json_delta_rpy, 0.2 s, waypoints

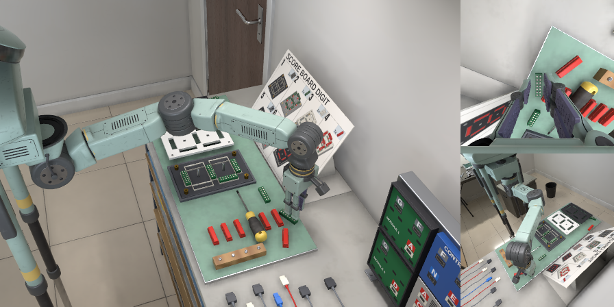R 827 -272 69, 0 0 -100, -91 -42 0, 24. Base. Camera 333 -1082 1115, 26 69 -67, 94 -34 0

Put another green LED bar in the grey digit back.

{"arm": {"position": {"x": -0.5, "y": -1.3, "z": -10.0}}, "base": {"forward": 0.0, "left": -0.1, "turn_left": 0.0}}
